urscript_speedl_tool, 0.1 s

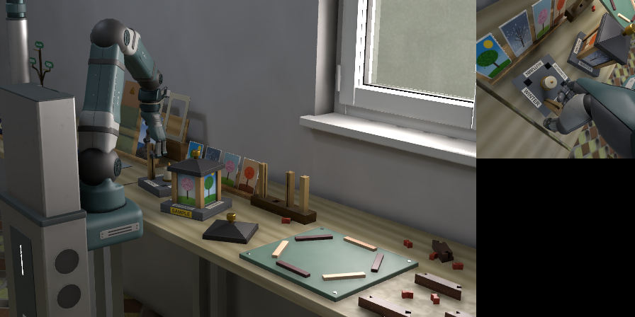R -283 587 2249, -38 82 44, 49 58 -65, 28, tips 15 28 125, 23 70 97, 5 73 103. Base. Camera 710, 0 26 96, 100 -1 0

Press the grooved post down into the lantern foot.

speedl(in_tool([-0.005, -0.063, -0.103, 0.00, 0.00, 0.00]), a=5)
rq_move(181)
set_thumb([0.000, 0.000, 0.000])
set_index([0.000, 0.000, 0.000])
set_middle([0.000, 0.000, 0.000])
set_base([0.000, 0.000, 0.00])
